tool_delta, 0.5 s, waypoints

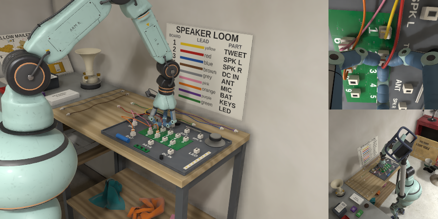R 5 571 1173, -6 100 6, 93 4 37, 7, tips 0 -13 132, 10 7 133, -8 4 130. Base. Camera 603, 1 39 92, 100 -2 0

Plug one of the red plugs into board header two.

R498500499506511505493t500506497i492493494m504498497 B500500500
